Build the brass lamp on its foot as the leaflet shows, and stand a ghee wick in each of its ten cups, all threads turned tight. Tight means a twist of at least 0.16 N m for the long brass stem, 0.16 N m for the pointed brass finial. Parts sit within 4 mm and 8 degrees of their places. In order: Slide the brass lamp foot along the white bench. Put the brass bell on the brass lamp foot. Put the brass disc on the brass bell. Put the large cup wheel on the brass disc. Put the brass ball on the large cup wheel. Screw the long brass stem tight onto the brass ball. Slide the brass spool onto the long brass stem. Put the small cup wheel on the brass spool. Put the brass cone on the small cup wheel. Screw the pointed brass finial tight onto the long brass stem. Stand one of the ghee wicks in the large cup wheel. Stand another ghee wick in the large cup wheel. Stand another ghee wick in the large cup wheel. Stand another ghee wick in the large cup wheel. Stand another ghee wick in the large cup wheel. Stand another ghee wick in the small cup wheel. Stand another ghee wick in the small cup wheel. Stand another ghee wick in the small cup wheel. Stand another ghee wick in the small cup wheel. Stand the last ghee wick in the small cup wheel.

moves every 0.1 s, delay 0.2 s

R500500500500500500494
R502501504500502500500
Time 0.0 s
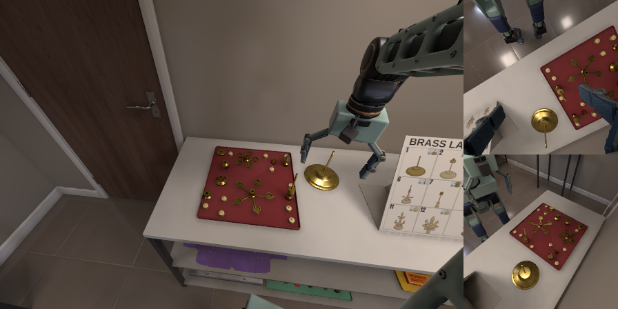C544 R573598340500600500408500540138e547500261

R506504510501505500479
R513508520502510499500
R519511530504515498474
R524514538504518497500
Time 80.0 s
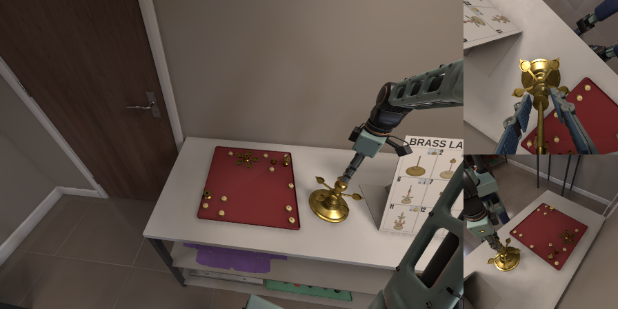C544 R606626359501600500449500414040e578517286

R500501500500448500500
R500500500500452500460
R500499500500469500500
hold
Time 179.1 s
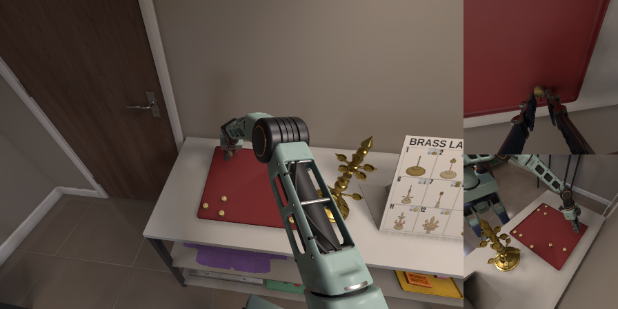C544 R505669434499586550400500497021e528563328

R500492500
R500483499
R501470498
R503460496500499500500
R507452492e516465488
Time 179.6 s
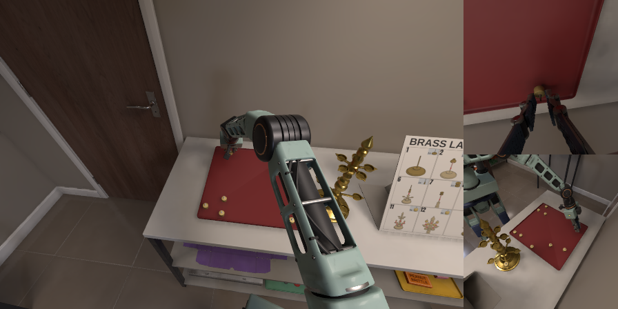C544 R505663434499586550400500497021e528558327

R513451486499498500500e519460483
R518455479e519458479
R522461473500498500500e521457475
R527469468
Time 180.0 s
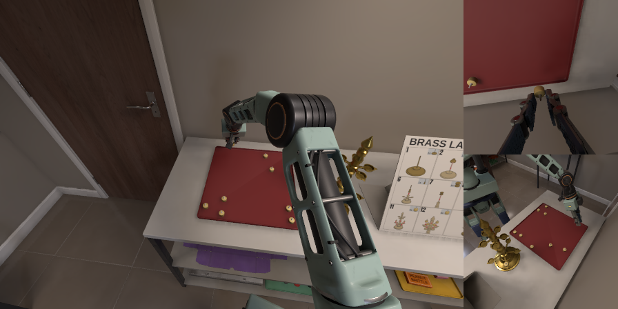C544 R509644429498586551400500495021e535540319

R531475464499499500500
R532483461499498500500
R534489460
R535494459499499500500
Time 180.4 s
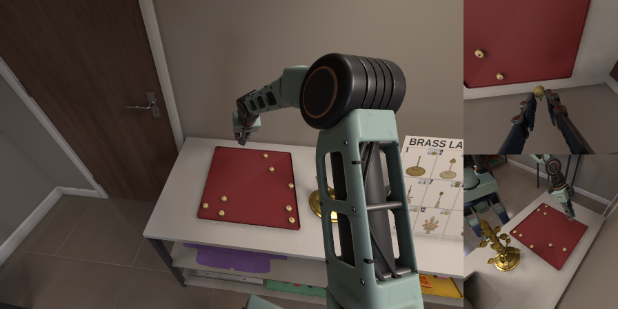C544 R521631414497586551400500493021e545523306

R535498458499498500500
R535502458
R536504458499499500500
R535505459499499500500
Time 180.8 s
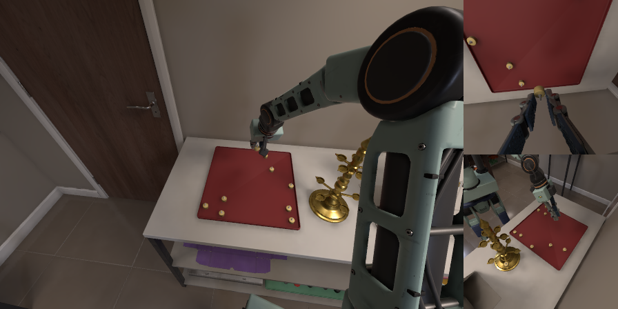C544 R536629396495586551400500490021e553513292

R535506460499498500500
R536506460
R537505461499498500500
R537506462
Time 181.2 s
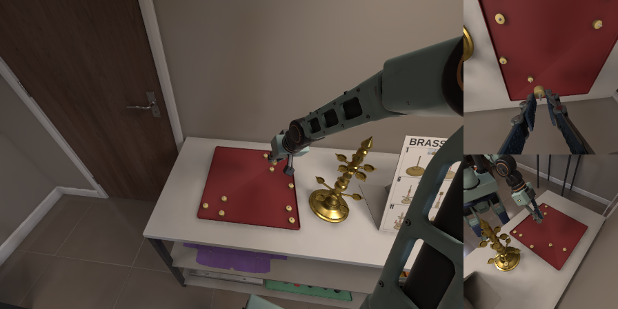C544 R553632375494586551401500488021e563508280

R540506463499499500500
R541505464499499500500
R543505465500499500500
R544505467500499500500
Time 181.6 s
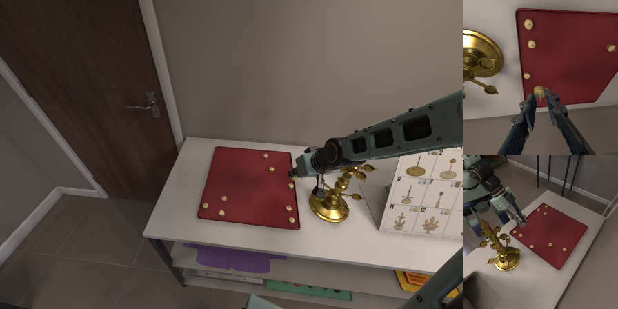C544 R567634360493587550401501486021e577508266

R547505470499499500500
R549504474499499500500
R550503479500498500500
R553503487e536525468
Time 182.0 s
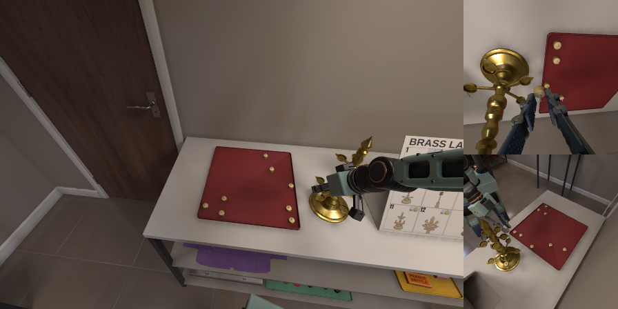C544 R586636346492587549401501483021e592512250

R554503495500499500500
R553505505
R550508512499499500500
R537513519
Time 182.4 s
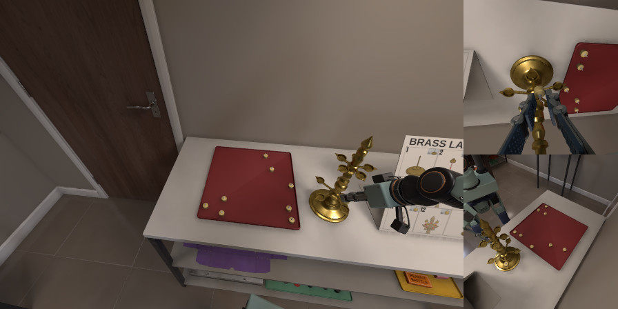C544 R609637341491587549402500481021e607524239

R524516524500499499500
R510514522
R502510515
R499505509
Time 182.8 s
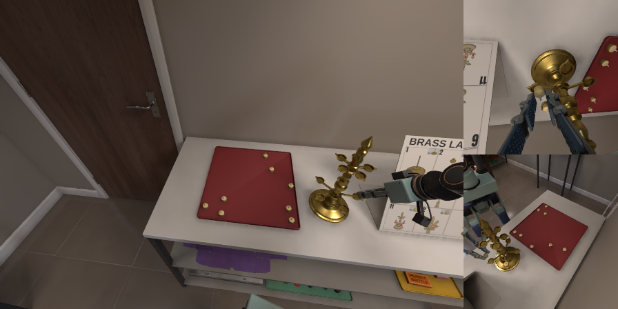C544 R623643349489587548402500479021e616534245

R499502504
R500500502
hold
hold
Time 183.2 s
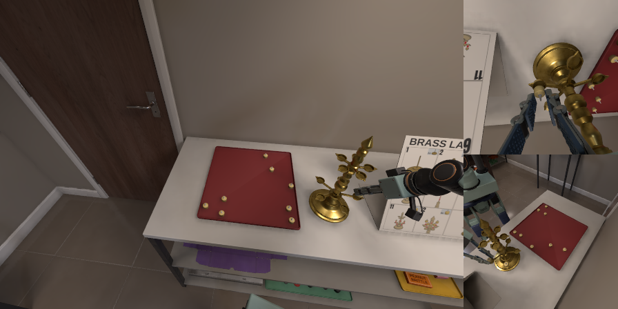C544 R623645353490587549402500479021e617535248

hold
R499503500
R498507500
R498508500
R500507500
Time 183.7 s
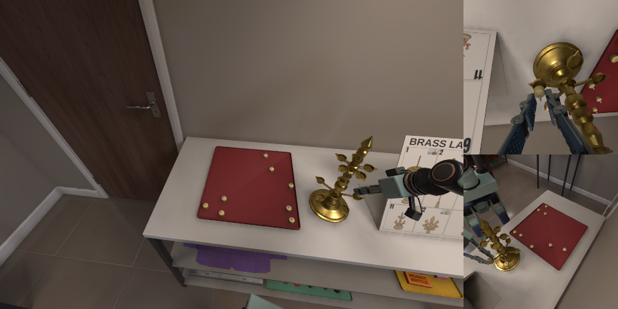C544 R623646353490587549402501479021e617535249

R500505500
R500503500500500500511
hold
hold
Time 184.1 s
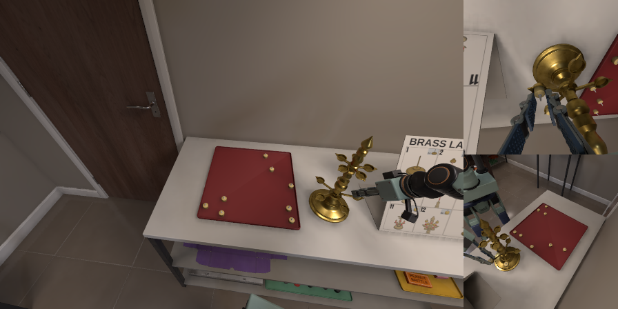C544 R623648353490587549402501479021e617536250

hold
hold
hold
R501493496
R503484490
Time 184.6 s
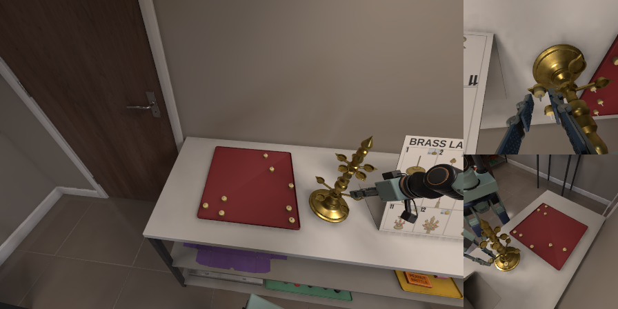C544 R623648353490587549402501479032e617536250

R504472483
R505463479500501500500
R506456478500502500500
R506452480500504501500e480482469
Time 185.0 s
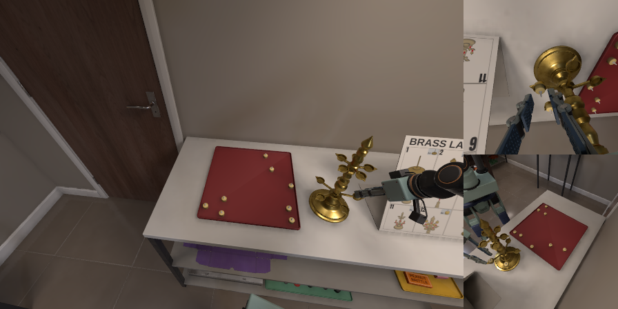C544 R624640348491587549402501479032e613530241

R507450488500504501500e480483477
R507450499500504500500e482484489
R506456515500504500500
R506462530500505501500
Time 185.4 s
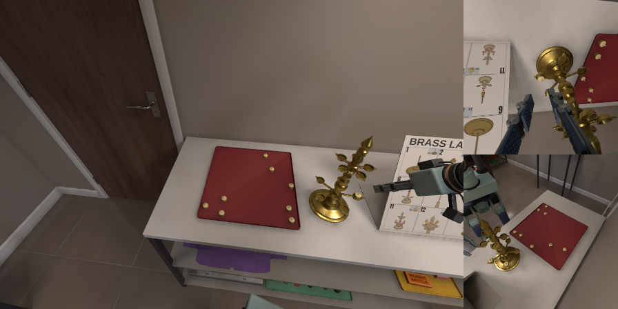C544 R627616341494587549401501486032e604522231

R504473542500505501500
R503481550500505500500
R502489553500505500500
R501494556501505500503
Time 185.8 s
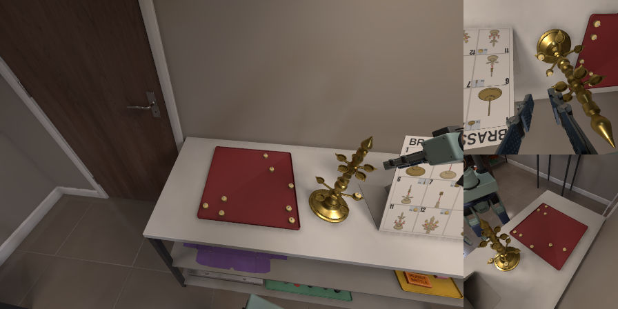C544 R629604354496587549400500492032e603520244

R500499555501505499500
R498501554501505499500e502515546
R494504553501505499500e500517545
R491507552501505499500
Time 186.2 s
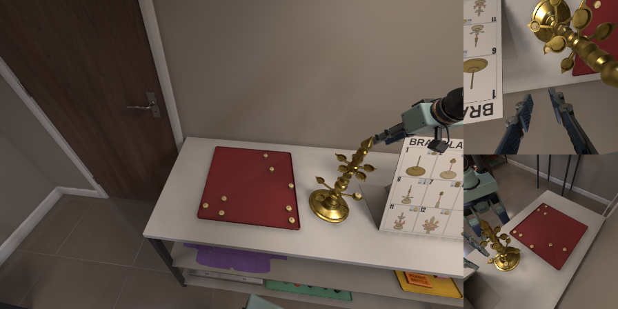C544 R630601379500587549400500499035e605525265

R485509551501505499500
R480513548501505499500
R474517544501505499500
R469521540501505500500
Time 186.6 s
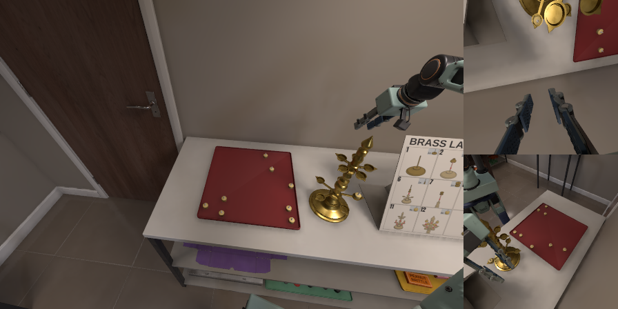C544 R624605404504587549400500507035e601532285

R465523533501505500500
R461526527500505499500
R457527521500505499500e478505523
R455528516501505500503
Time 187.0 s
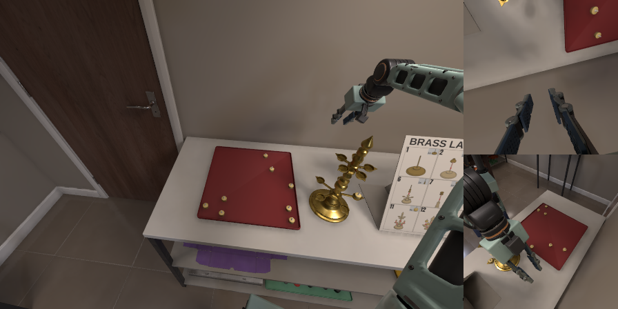C544 R611613418507587549401500514035e592537300

R456528510501505500500
R455527507500505500500
R454528505500505500500
R454530505500504500500
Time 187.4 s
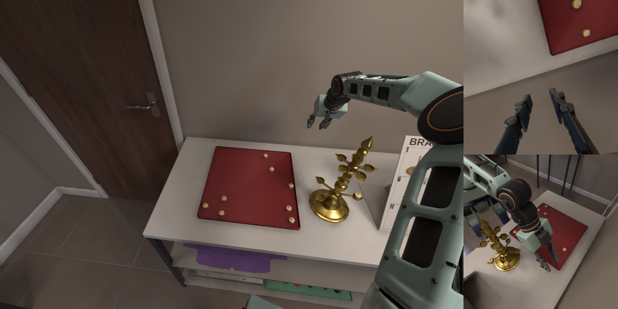C544 R590626425511587549402500522038e582538308

R455530504500504500500
R455531504500505500500e468509518
R456531504500505500500e468512517
R457532504500505500500e467515517
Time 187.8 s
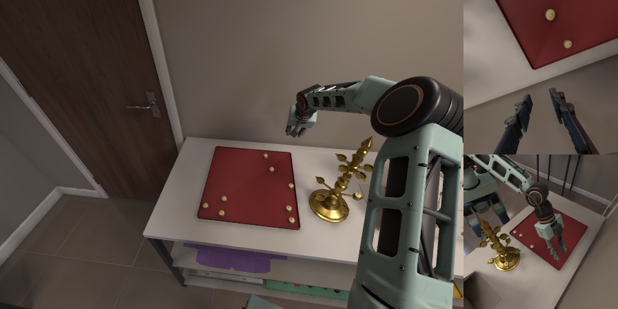C544 R570640427515587548404500529038e568541316

R462532504500504500500e469517516
R467531503500504500500e472518514
R478525502e480514509
R489517501501502500500e489510506
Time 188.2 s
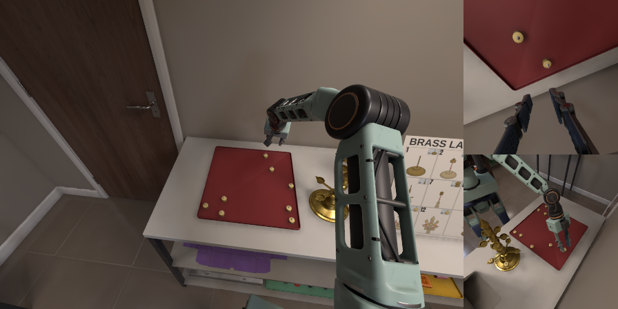C544 R555652429517587547406500535038e555548323

R497508500
R498504500500500500500
hold
hold
